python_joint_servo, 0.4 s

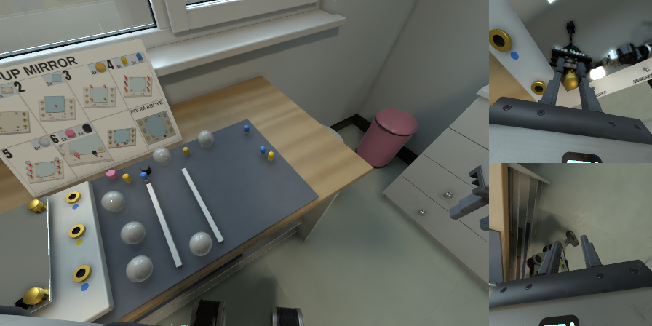R joints 98 94 -104 126 85 -85 55, 301 -385 155, 0 0 -100, -38 -92 0, 36. L joints 61 137 -114 121 -93 42 156, 39 522 66, 0 0 -100, -8 -100 0, 34. Torso joints 403. Base. Head 5 52. Camera 115 6 509, 61 5 -79, 8 -100 0
right.servo_j([1.705, 1.648, -1.822, 2.206, 1.491, -1.481, 0.954])
right.gripper.move(0.036)
left.servo_j([1.057, 2.394, -1.982, 2.112, -1.618, 0.729, 2.723])
left.gripper.move(0.034)
torso.move(0.403)
base.move(0.000, 0.000, 0.000)
head.move(0.079, 0.907)

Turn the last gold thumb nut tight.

right.servo_j([1.703, 1.648, -1.825, 2.206, 1.488, -1.477, 0.955])
left.servo_j([1.078, 2.395, -1.990, 2.106, -1.617, 0.743, 2.828])
left.gripper.move(0.000)
torso.move(0.404)
